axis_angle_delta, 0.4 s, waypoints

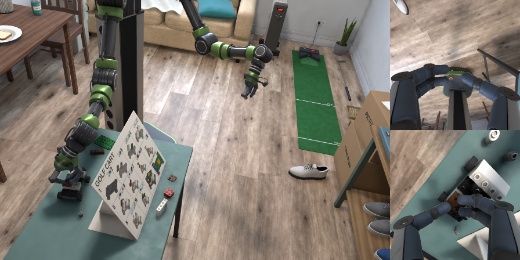R 390 -763 59, -4 -12 -99, 20 97 -12, 11, tips 0 -16 129, 12 12 129, -12 12 129. L 656 151 161, 0 0 -100, 5 -100 0, 20, tips 0 19 129, 12 -18 131, -12 -18 131. Base. Camera 1263 -1220 1142, -42 64 -64, 78 62 10

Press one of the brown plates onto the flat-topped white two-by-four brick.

right position: 0.1 -0.1 1.0; rotation: 0.97 0.25 0.02 0.2; gripper: 1.4; thumb: 0.0 0.0 0.0; index: 0.0 0.3 0.0; middle: 0.0 0.3 0.0
left position: 0.0 -0.1 0.0; gripper: 2.1; thumb: 0.0 0.0 0.0; index: 0.0 0.0 0.0; middle: 0.0 0.0 0.0
base: 0.0 0.0 0.0
